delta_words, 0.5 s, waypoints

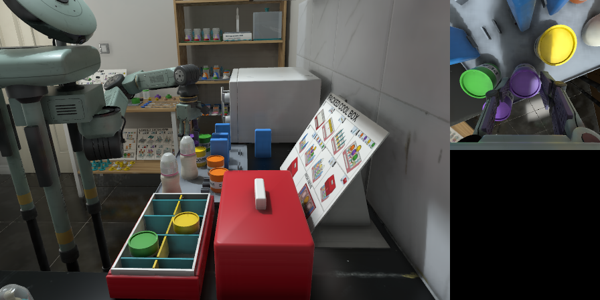R -138 381 1113, 0 100 0, -50 0 -87, 56. Base. Camera 451, -1 35 94, 100 3 0

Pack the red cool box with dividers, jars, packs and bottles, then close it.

R up 103 near 13 close 9 B500500500
